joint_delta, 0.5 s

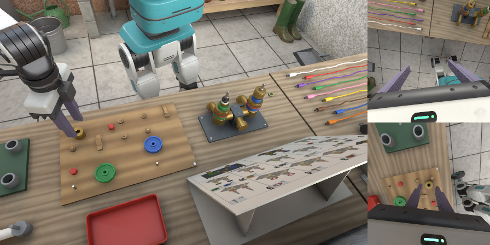R joints 119 94 -118 107 -92 91 -39, 349 -497 916, 0 0 -100, -80 60 0, 44. L joints 144 50 -106 108 131 -104 59, 341 228 1179, 0 0 -100, 0 -100 0, 128. Torso joints 355. Base. Camera 771 -459 1429, -43 36 -83, 57 82 6

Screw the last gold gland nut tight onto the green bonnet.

R486504493497493479492500 L500499500500500500500500
